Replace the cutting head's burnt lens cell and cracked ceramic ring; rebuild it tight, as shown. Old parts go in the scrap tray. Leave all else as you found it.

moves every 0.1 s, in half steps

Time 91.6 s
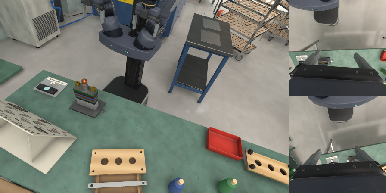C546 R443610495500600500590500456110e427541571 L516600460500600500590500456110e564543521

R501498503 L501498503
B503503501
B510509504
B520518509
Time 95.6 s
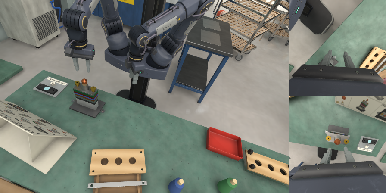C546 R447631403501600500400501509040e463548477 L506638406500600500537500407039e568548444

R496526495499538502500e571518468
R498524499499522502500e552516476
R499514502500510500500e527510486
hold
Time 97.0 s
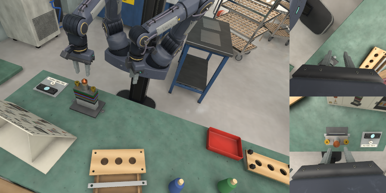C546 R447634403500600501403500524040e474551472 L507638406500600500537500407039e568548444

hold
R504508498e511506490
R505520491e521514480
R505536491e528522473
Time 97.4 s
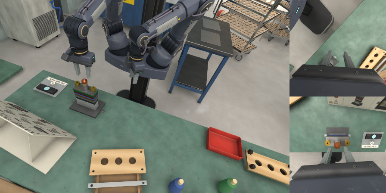C546 R448637402500600501403500524040e476552470 L507638406500600500537500407039e568548444

R502546497e528524473
R501544503e525522478
R501530503e517516484
R499514502e511508490
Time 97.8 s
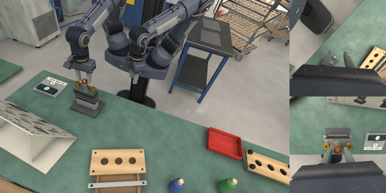C546 R448646402500600501403500524040e481556466 L507638406500600500537500407039e568548445

R499504502
hold
hold
R501498503498500499460
hold
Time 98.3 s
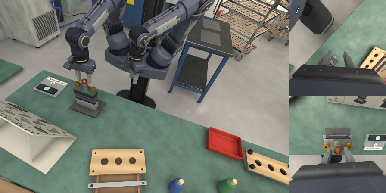C546 R448646402501600500403500524039e481556466 L507638406500600500537500407039e568548444

hold
hold
hold
R502498501500470500500
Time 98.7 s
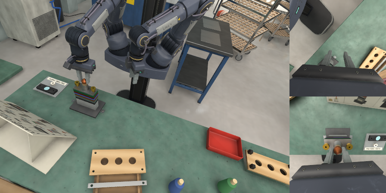C546 R448646402500600500403500524027e481556466 L507638406500600500537500407039e568548444

R502498501500428500500
R502498501500400500500
R502498501500390500500
R502498501500394500500
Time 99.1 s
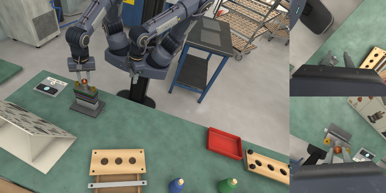C546 R448646402500600501408500462027e475554467 L507638406500600500537500407039e568548444

R502498501498392499500
R502498501498392499500
R502498501500390500500
R502496501500394500500
